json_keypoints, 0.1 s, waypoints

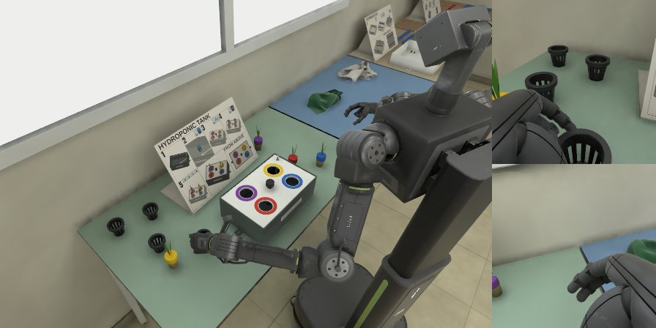R 444 -139 203, 11 76 -65, 99 -14 0, 54, tips 12 6 105, 20 72 105, 5 72 105, -8 34 56, -18 33 50. L 263 605 53, 58 -28 -77, -43 -90 0, 34, tips 12 -7 105, 13 -71 106, 5 -37 55, -8 -33 49, -18 -33 45. Base. Camera -344 741 947, 66 -32 -68, -44 -90 0
{"right": {"points": [430.7, -230.1, 280.2, 407.1, -134.4, 202.4, 480.2, -144.6, 202.7], "thumb": [12.5, 5.7, 104.8], "index": [19.9, 72.3, 105.2], "middle": [4.9, 72.0, 105.5], "ring": [-8.4, 34.0, 55.7], "little": [-18.0, 33.1, 50.2]}, "left": {"points": [193.6, 638.2, 145.2, 251.5, 580.7, 53.1, 274.7, 629.7, 53.1], "thumb": [12.4, -7.2, 104.7], "index": [12.8, -71.4, 105.5], "middle": [5.2, -36.5, 54.6], "ring": [-8.2, -33.3, 49.4], "little": [-17.8, -32.9, 44.7]}, "base": [0.0, 0.0, 0.000]}

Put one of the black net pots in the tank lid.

{"right": {"points": [431.6, -229.9, 279.9, 408.0, -134.4, 202.2, 480.2, -144.0, 202.7], "thumb": [12.5, 5.8, 104.9], "index": [20.1, 72.1, 105.6], "middle": [4.9, 72.1, 105.5], "little": [-17.8, 33.2, 50.2]}, "left": {"points": [196.0, 633.2, 192.3, 256.9, 582.0, 100.4, 273.8, 617.4, 100.3], "thumb": [13.2, -19.2, 103.8], "index": [13.7, -57.8, 104.6], "middle": [5.2, -37.5, 53.0], "ring": [-8.3, -33.5, 49.0], "little": [-17.8, -33.9, 43.3]}, "base": [-0.3, -0.1, 0.000]}
